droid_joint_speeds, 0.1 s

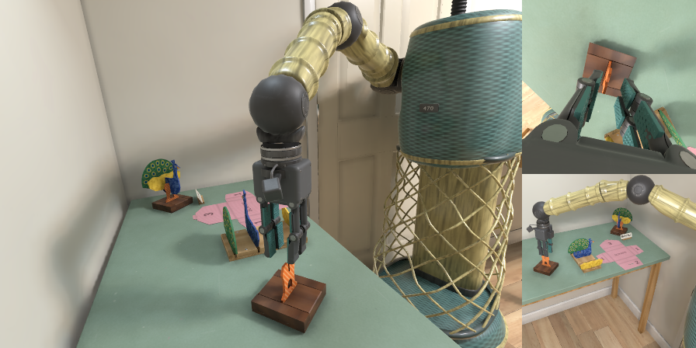R joints 109 -13 24 46 -21 -65 7, 960 115 119, 1 0 -100, 37 -93 1, 30. Torso joints 641. Camera 1228 439 373, -55 -78 -29, -80 59 -8

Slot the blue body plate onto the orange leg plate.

[0.28, 0.28, 0.08, 0.57, -0.13, 0.23, -0.60, 0.73, 0.000]
